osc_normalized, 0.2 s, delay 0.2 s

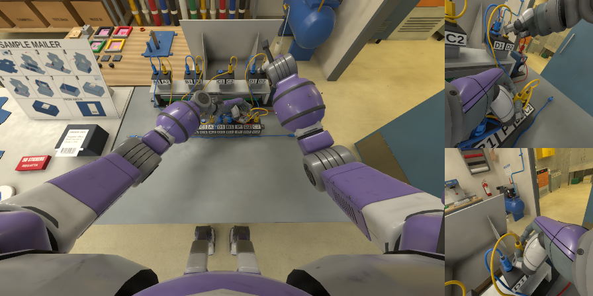R 690 -164 165, 61 42 -67, 58 -81 2, 2, tips 18 35 107, 19 58 108, 7 45 62, -11 44 56. L 510 -116 60, -41 -72 -56, -88 47 3, 0, tips 18 -38 106, 19 -58 109, 6 -45 63, -10 -44 56. Base. Head 0 63. Camera 117 0 560, 45 0 -89, 0 -100 0

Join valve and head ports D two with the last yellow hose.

[0.000, 0.000, 0.000, 0.000, 0.000, 0.000, 1.00, 0.000, 0.000, 0.000, 0.000, 0.000, 0.000, 0.000, 0.000, 0.000, 0.000, 0.000, 0.000, 0.000, 0.000, -0.015, 0.000, 0.000, 0.000, 1.00, 0.000, 0.000, 0.000, 0.000, 0.000, 0.000, 0.000, 0.000, 0.000, 0.000, 0.000, 0.000, 0.000, 0.000, 0.000, 0.000, 0.000]
